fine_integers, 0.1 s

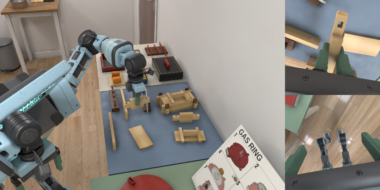R 427 -68 230, 0 0 -100, 0 -100 0, 110. L 355 492 131, 0 1 -100, 84 -54 -1, 15. Base. Camera 930 -270 878, -46 65 -60, 82 58 0
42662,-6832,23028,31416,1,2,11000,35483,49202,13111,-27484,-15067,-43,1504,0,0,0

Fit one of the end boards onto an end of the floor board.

42678,-6789,23014,31418,3,1,11000,36057,46319,10711,-27362,-15491,94,658,-12,14,1
